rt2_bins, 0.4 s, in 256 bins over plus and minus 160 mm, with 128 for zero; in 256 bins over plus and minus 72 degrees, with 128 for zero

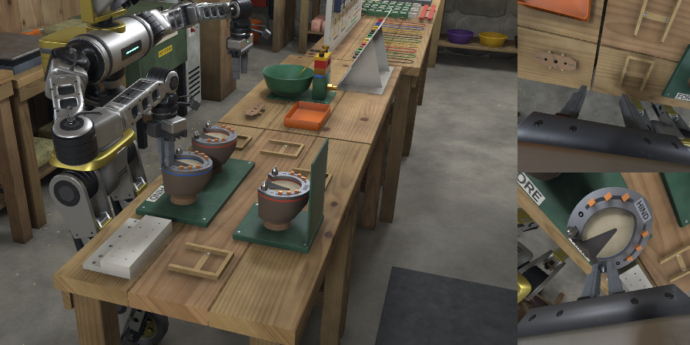R 285 -192 1002, 0 0 -100, 90 -44 0, 13. L 300 390 1063, 0 0 -100, -7 -100 0, 60. Base. Camera 864 -1457 1653, -23 87 -44, 96 27 2

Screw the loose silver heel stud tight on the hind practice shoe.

0 128 128 128 128 128 41 255 128 128 128 128 128 128 117 128 128 128
